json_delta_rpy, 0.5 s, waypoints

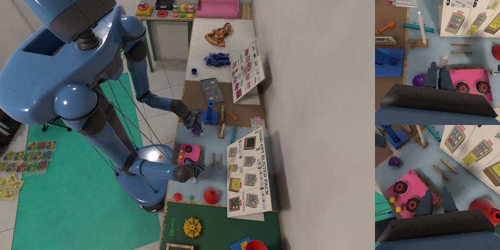R 498 -92 108, 27 59 -77, 91 -41 0, 26. L 448 120 137, 61 -1 -80, -3 -100 -1, 11. Base. Camera 571 -525 1191, -17 52 -84, 96 26 -3

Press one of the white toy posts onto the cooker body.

{"right": {"position": {"x": -0.2, "y": 0.0, "z": 0.1}}, "left": {"position": {"x": -36.7, "y": -61.6, "z": 2.8}, "rotation": {"roll": -0.3, "pitch": -0.3, "yaw": -8.5}, "grip": 0.00}, "base": {"forward": 0.1, "left": -0.1, "turn_left": 0.0}}
